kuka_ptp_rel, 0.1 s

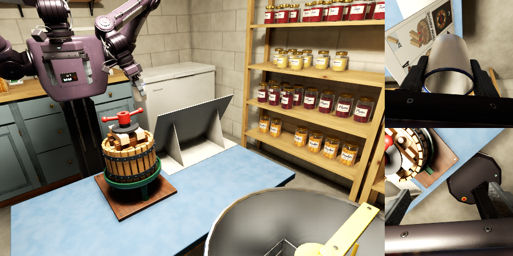R joints 153 17 -122 103 -68 55 27, 424 -65 433, 0 0 -100, -61 -80 0, 110. L joints 151 29 -126 131 -76 35 -106, 357 196 333, 5 30 -95, -98 19 1, 56. Torso joints 674. Base. Camera 1267 -177 584, -75 52 -41, 59 81 -5

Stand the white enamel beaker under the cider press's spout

L: PTP_REL {A1 -3.81, A2 -2.71, A3 0.10, A4 -0.63, A5 2.01, A6 -3.31, A7 1.86}
L: GRIP(46.5)
